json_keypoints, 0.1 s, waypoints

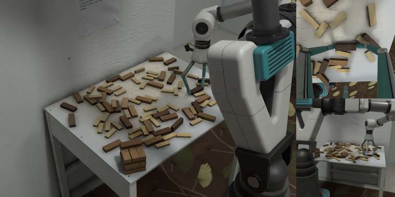R 479 -383 15, -7 1 -100, -59 -81 3, 139, tips 0 -44 198, 40 22 200, -119 69 177. Base. Camera -222 681 881, 55 -59 -59, -73 -69 1
{"arm": {"points": [486.9, -384.0, 134.8, 525.3, -318.7, 12.3, 432.0, -447.4, 17.7], "thumb": [0.0, -44.2, 197.8], "index": [40.1, 21.9, 199.5], "middle": [-119.2, 69.3, 177.0]}, "base": [0.0, 0.0, 0.000]}

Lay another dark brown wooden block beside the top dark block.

{"arm": {"points": [480.7, -362.2, 174.8, 514.6, -303.6, 52.4, 429.8, -419.7, 57.8], "thumb": [0.0, -41.0, 197.2], "index": [37.0, 17.4, 198.9], "middle": [-118.1, 68.7, 177.9]}, "base": [-0.1, 0.4, 0.000]}
